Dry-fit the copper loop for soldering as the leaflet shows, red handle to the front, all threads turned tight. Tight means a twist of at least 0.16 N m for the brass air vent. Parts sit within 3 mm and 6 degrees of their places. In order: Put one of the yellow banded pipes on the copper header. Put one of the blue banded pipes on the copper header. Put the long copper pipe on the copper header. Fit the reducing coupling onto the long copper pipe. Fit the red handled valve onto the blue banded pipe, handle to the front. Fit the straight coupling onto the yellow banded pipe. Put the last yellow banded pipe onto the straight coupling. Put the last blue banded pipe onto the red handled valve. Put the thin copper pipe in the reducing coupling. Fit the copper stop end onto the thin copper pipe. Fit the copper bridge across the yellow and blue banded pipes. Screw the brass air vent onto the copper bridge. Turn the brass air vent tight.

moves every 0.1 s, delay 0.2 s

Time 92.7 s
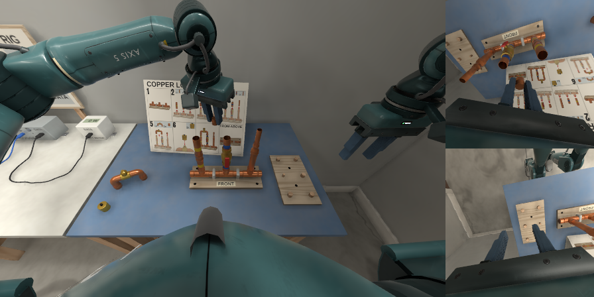C546 R581571311500600500400500494051e632536258 L503561337512597520416499554019e423524306 E496546

L548479488500510499500
L545485489500508499500
L532498492500506500500
L518509496500504500500
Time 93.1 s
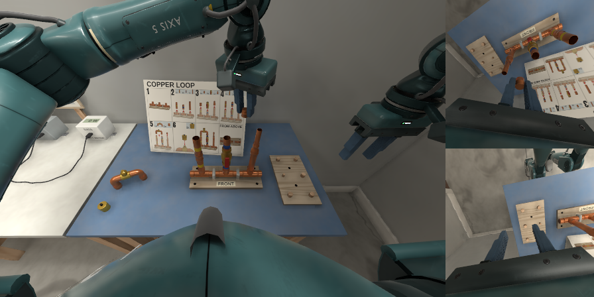C546 R581571311500600500400500494051e632536258 L520554333515597518423500564019e441518307 E496546

L507513499
L502510500
L500507499
L499505500
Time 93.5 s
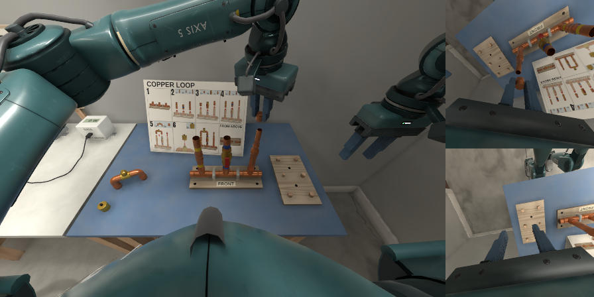C546 R581571311500600500400500494051e632536258 L525558332515597518425500566019e445520307 E496546

hold
hold
L500500500
hold
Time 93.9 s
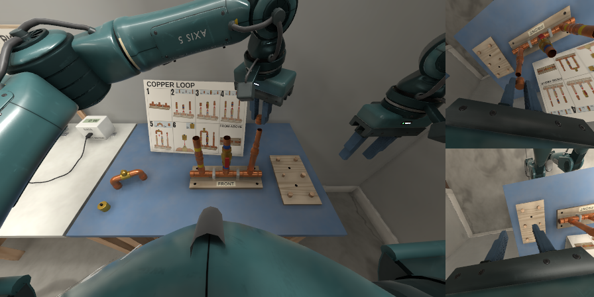C546 R581571311500600500400500494051e632536258 L525559332515597518425500566019e444521308 E496546

L501501500
L503504501
L505508501501500499500
L505510501
L503511500
L501511500
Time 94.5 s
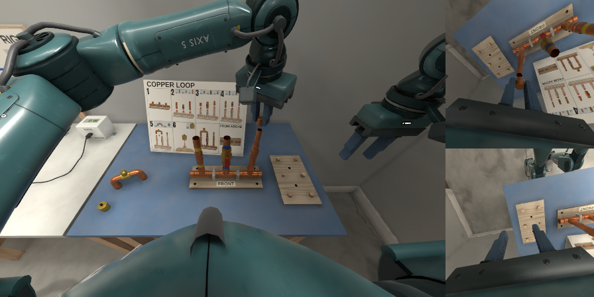C546 R581571311500600500400500494051e632536258 L526562332516597518425500566019e445522308 E496546

L500512500
L500512500
L500512500
L500510500
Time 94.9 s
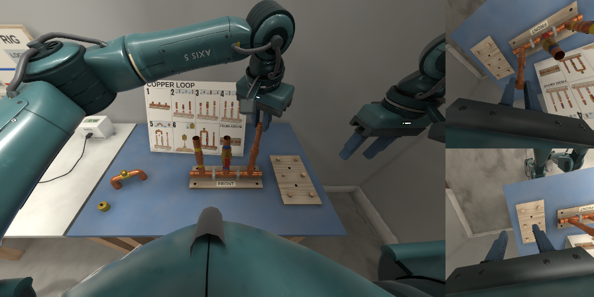C546 R581571311500600500400500494051e632536258 L527567332516597519425500566019e445524308 E496546

L500508500
L500505500
hold
hold
